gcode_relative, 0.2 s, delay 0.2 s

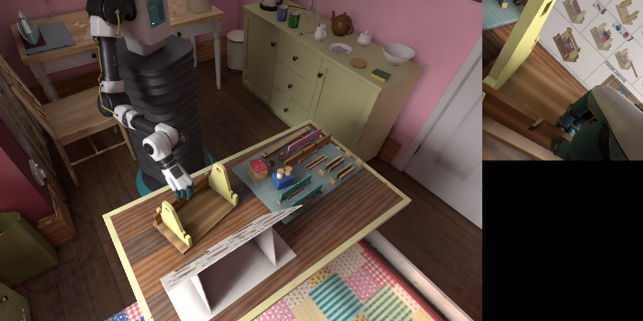R 500 -412 66, 4 0 -100, 98 -21 4, 3, tips 14 37 124, 21 55 126, 3 56 125, -10 40 66, -22 39 59. Base. Camera 996 -862 966, -34 58 -74, 85 53 3

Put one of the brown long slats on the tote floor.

G91 G1 X0.5 Y0.4 Z2.4 A0.0 B0.0 C0.0 S7.0
M100 (thumb) 0.3 -4.2 -0.2
M100 (index) -0.4 2.4 0.8
M100 (middle) -0.7 2.2 -0.7
